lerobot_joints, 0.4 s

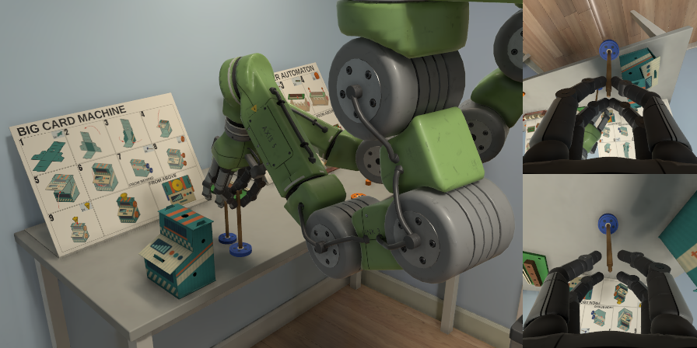R joints -18 25 30 57 38 -111 -55, 664 -4 914, 32 14 -94, -33 94 3, 22, tips 18 -19 147, 18 19 147, -18 18 147, -18 -18 147. L joints -11 -32 83 80 60 -144 -41, 476 110 1009, 33 -12 -94, 34 94 0, 3, tips 19 7 147, 18 -12 147, -18 -7 146, -18 5 146. Torso joints 707. Base. Camera -249 721 1426, 68 -64 -37, -69 -72 -3
{"right_j1.pos": -17.5, "right_j2.pos": 24.7, "right_j3.pos": 30.0, "right_j4.pos": 56.9, "right_j5.pos": 38.0, "right_j6.pos": -110.9, "right_j7.pos": -55.2, "right_grip.pos": 17, "right_thumb_x.pos": 18.4, "right_thumb_y.pos": -18.9, "right_thumb_z.pos": 146.6, "right_index_x.pos": 18.4, "right_index_y.pos": 19.0, "right_index_z.pos": 147.2, "right_middle_x.pos": -18.4, "right_middle_y.pos": 17.9, "right_middle_z.pos": 146.7, "right_ring_x.pos": -18.4, "right_ring_y.pos": -18.0, "right_ring_z.pos": 146.8, "left_j1.pos": -10.7, "left_j2.pos": -32.4, "left_j3.pos": 83.2, "left_j4.pos": 80.2, "left_j5.pos": 60.3, "left_j6.pos": -144.1, "left_j7.pos": -40.5, "left_grip.pos": 2, "left_thumb_x.pos": 18.6, "left_thumb_y.pos": 7.5, "left_thumb_z.pos": 147.2, "left_index_x.pos": 18.4, "left_index_y.pos": -11.5, "left_index_z.pos": 147.0, "left_middle_x.pos": -18.4, "left_middle_y.pos": -6.6, "left_middle_z.pos": 145.9, "left_ring_x.pos": -18.4, "left_ring_y.pos": 5.0, "left_ring_z.pos": 146.2, "t1.pos": 707.2, "forward.pos": 0.0, "left.pos": 0.0, "turn_left.pos": 0.0}

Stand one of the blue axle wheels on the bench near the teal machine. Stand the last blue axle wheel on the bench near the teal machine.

{"right_j1.pos": -17.6, "right_j2.pos": 25.0, "right_j3.pos": 32.3, "right_j4.pos": 56.8, "right_j5.pos": 39.9, "right_j6.pos": -114.5, "right_j7.pos": -53.2, "right_grip.pos": 18, "right_thumb_x.pos": 18.4, "right_thumb_y.pos": -18.8, "right_thumb_z.pos": 146.6, "right_index_x.pos": 18.4, "right_index_y.pos": 18.5, "right_index_z.pos": 147.2, "right_middle_x.pos": -18.4, "right_middle_y.pos": 18.2, "right_middle_z.pos": 146.8, "right_ring_x.pos": -18.4, "right_ring_y.pos": -18.3, "right_ring_z.pos": 146.9, "left_j1.pos": -10.7, "left_j2.pos": -32.4, "left_j3.pos": 83.2, "left_j4.pos": 80.3, "left_j5.pos": 60.3, "left_j6.pos": -144.1, "left_j7.pos": -40.5, "left_grip.pos": 0, "left_thumb_x.pos": 18.5, "left_thumb_y.pos": 0.0, "left_thumb_z.pos": 143.0, "left_index_x.pos": 18.4, "left_index_y.pos": -0.2, "left_index_z.pos": 142.2, "left_middle_x.pos": -18.4, "left_middle_y.pos": 1.2, "left_middle_z.pos": 141.8, "left_ring_x.pos": -18.4, "left_ring_y.pos": -3.9, "left_ring_z.pos": 141.9, "t1.pos": 707.2, "forward.pos": 0.1, "left.pos": 0.0, "turn_left.pos": 0.0}
